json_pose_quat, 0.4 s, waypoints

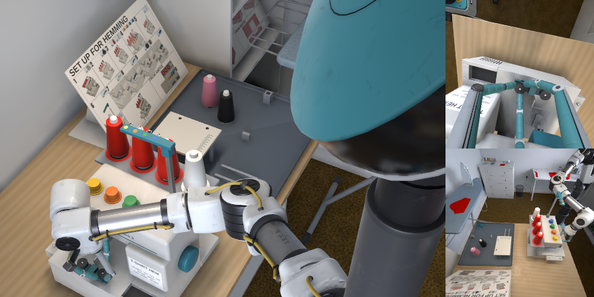R 620 -374 876, -5 -10 -99, 95 -32 -1, 18, tips 0 -14 198, 14 7 199, -14 8 199. Base. Camera -46 291 2243, 32 -61 -72, -89 -46 0
{"arm": {"position": [0.620, -0.374, 0.876], "rotation": [0.026, 0.811, 0.582, -0.049], "gripper": 0.018, "thumb": [0.000, -0.014, 0.198], "index": [0.014, 0.007, 0.199], "middle": [-0.014, 0.008, 0.199]}, "base": [0.000, 0.000, 0.000]}

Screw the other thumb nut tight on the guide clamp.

{"arm": {"position": [0.621, -0.377, 0.876], "rotation": [0.028, 0.813, 0.579, -0.050], "gripper": 0.021, "thumb": [0.000, -0.017, 0.198], "index": [0.017, 0.007, 0.199], "middle": [-0.015, 0.010, 0.200]}}
